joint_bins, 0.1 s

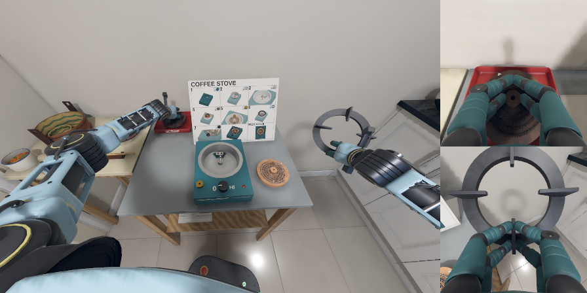R joints 41 69 -50 120 25 -63 155, 580 -320 149, 81 -14 -58, -17 -99 0, 0, tips 18 -8 131, 19 7 130, -19 8 130, -19 -7 130. L joints 66 46 -74 58 40 -38 139, 731 440 73, 75 24 -62, 30 -95 0, 0, tips 18 4 129, 19 -6 130, -19 -19 130, -19 17 130. Torso joints 711. Base. Head 14 48. Camera 132 19 560, 65 16 -75, 24 -97 0

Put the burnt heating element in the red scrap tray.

128 128 128 128 128 128 128 1 128 128 128 128 128 128 128 128 128 128 128 128 127 127 128 127 127 129 129 0 128 128 128 128 128 128 128 128 128 128 128 128 128 128 128 128 128 128
